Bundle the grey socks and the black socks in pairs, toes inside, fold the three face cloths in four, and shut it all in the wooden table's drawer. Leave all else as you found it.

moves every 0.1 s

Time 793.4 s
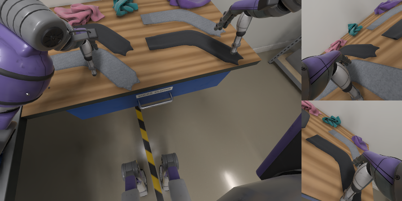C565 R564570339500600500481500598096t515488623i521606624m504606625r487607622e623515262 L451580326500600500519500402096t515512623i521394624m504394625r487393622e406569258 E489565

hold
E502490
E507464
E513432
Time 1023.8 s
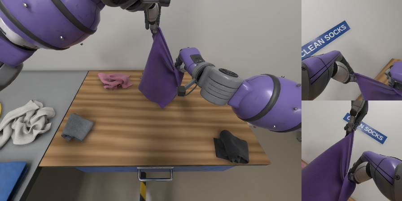C549 R532571353487576563486435575000t516545624i521551626m503553626r488544620e610558273 L508537357514591540470542414000t516461625i517447626m503453625r487453622e426533298 E500550

hold
hold
hold
hold
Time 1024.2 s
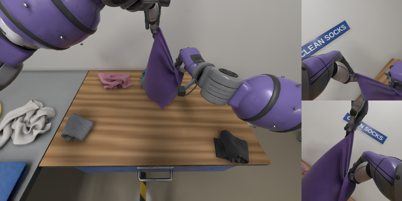C549 R532571353487576563486435575000t516545624i521551626m503553626r488544620e610558273 L508537357514591540470542414000t516461625i517447626m503453625r487453622e426533298 E500550

hold
hold
hold
hold
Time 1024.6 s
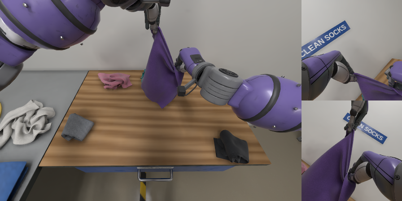C549 R532571353487576563486435575000t516545624i521551626m503553626r488544620e610558273 L508537357514591540470542414000t516461625i517447626m503453625r487453622e426533298 E500550

hold
hold
hold
hold
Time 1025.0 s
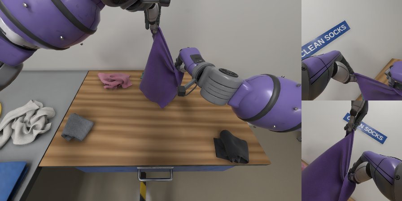C549 R532571353487576563486435575000t516545624i521551626m503553626r488544620e610558273 L508537357514591540470542414000t516461625i517447626m503453625r487453622e426533298 E500550

hold
hold
hold
hold
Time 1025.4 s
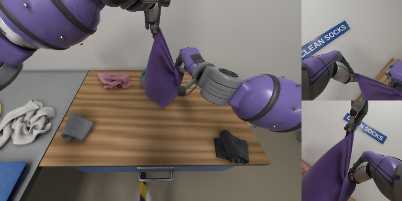C549 R532571353487576563486435575000t516545624i521551626m503553626r488544620e610558273 L508537357514591540470542414000t516461625i517447626m503453625r487453622e426533298 E500550

hold
hold
hold
hold
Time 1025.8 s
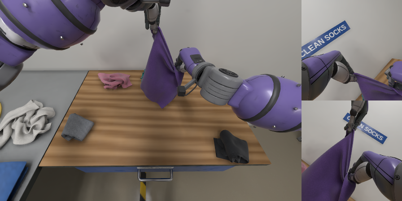C549 R532571353487576563486435575000t516545624i521551626m503553626r488544620e610558273 L508537357514591540470542414000t516461625i517447626m503453625r487453622e426533298 E500550

hold
hold
hold
hold
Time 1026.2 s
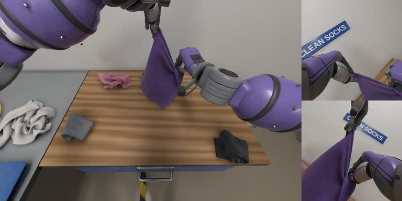C549 R532571353487576563486435575000t516545624i521551626m503553627r488544620e610558273 L508537357514591540470542414000t516461625i517447626m503453625r487453622e426533298 E500550

hold
hold
hold
hold
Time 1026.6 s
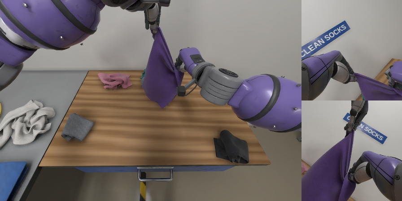C549 R532571353487576563486435575000t516545624i521551626m503553627r488544620e610558273 L508537357514591540470542414000t516461625i517447626m503453625r487453622e426533298 E500550

hold
Rt502523489i498483493m502490495r500502500
Rt500507496i499499499m501501498r499512502
Rt499485501i501514501m501511499r499522503
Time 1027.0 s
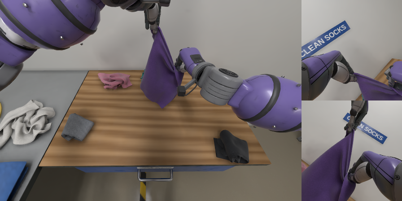C549 R532571353487576563486435575000t517545624i521552626m504554627r488545620e610558273 L508537357514591540470542414000t516461625i517447626m503453625r487453622e426533298 E500550

Rt498478501i500515499m500516499r500522502
Rt497473501i500518499m501516499r501512499
Ri499513498m500511499r500509499
Rt500494500i500506500m500504500
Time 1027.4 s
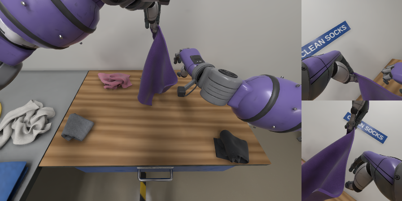C549 R532572353488577563486436575036t515521624i521571626m504572625r488569621e610559273 L508537357514591540470543414000t516460625i517447626m503453625r487453622e426532298 E500550

Rt500500501i500501500r500504500
Rt500502500m500499500
Rm500499500
Rt500501500
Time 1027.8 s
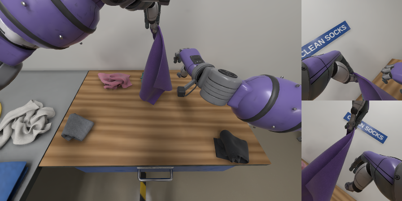C549 R532572353488577563486436575036t515521624i521573626m504573625r488573621e610559273 L508537357514591540470542414000t516460625i517447626m503453625r487453622e426532298 E500550

L500500500
hold
hold
hold
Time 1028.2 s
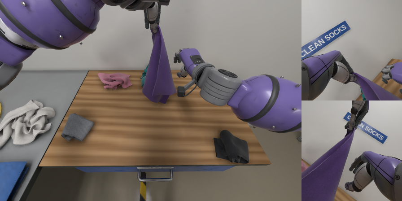C549 R532572353488577563486436575036t515521625i521573626m504572625r488573621e610559273 L508537357514591540470542414000t516460625i517447626m503453625r487453622e426532298 E500550

hold
hold
hold
hold
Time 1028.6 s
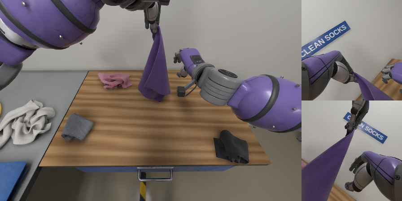C549 R532572353488577563486436575036t515521625i521573626m504572625r488573621e610559273 L508537357514591540470542414000t516460625i517447626m503453625r487453622e426532298 E500550

hold
hold
hold
R502500499
